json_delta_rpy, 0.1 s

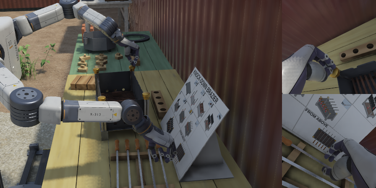R 686 -464 54, 0 0 -100, 100 -4 0, 21, tips 15 29 125, 24 65 125, 6 64 125, -10 40 66, -22 40 59. L 649 157 207, 4 -1 -100, -97 -26 -3, 0, tips 16 -48 121, 25 -51 125, 6 -45 122, -10 -42 58, -22 -41 53. Base. Camera 501 -1454 732, 11 91 -39, 99 -12 -2

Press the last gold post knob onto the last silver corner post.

{"left": {"position": {"x": -0.2, "y": 0.3, "z": 14.4}, "thumb": {"thumb_x": 1.3, "thumb_y": -0.7, "thumb_z": 0.9}}}
